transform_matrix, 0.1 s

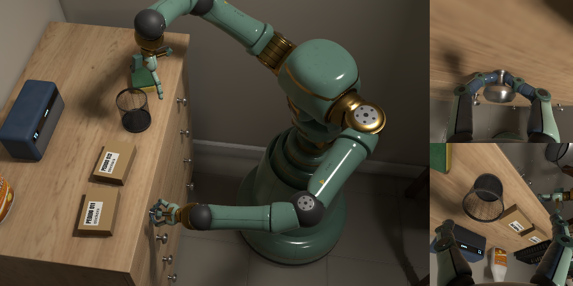R 471 -215 1010, 20 1 -98, -8 100 0, 83, tips 0 -59 91, 0 58 91. L 605 -37 746, 45 -74 -51, -64 -66 39, 5, tips 0 7 92, 0 -9 93. Camera 774 463 1800, -35 -45 -82, -80 60 0
right matrix: -0.976 -0.076 0.204 0.471 -0.074 0.997 0.014 -0.215 -0.205 -0.001 -0.979 1.010; gripper: 0.083; thumb: 0.000 -0.059 0.091; index: 0.000 0.058 0.091
left matrix: 0.619 -0.643 0.451 0.605 -0.151 -0.661 -0.735 -0.037 0.770 0.387 -0.507 0.746; gripper: 0.005; thumb: 0.000 0.007 0.092; index: 0.000 -0.009 0.093

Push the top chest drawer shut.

right matrix: -0.976 -0.075 0.204 0.472 -0.073 0.997 0.015 -0.216 -0.205 0.000 -0.979 1.009; thumb: 0.000 -0.059 0.090
left matrix: 0.615 -0.646 0.452 0.606 -0.148 -0.658 -0.739 -0.040 0.775 0.388 -0.500 0.745; gripper: 0.000; thumb: 0.000 0.006 0.091; index: 0.000 -0.005 0.091
